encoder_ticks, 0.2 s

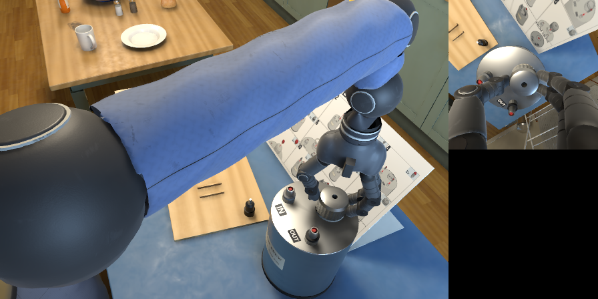R joints 104 31 -108 70 -84 14 159, 945 -289 255, 0 0 -100, 86 -51 0, 50, tips 0 -36 177, 15 35 178, -15 37 178. Torso joints 785. Base. Camera 651 -658 845, 13 67 -73, 98 -19 0
3229,2395,822,2842,1092,2210,3854,50,0,-36,177,15,35,178,-15,37,178,785,0,0,2048

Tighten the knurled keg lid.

3229,2395,822,2841,1092,2212,3852,36,0,-27,174,15,27,177,-15,28,177,785,0,0,2048
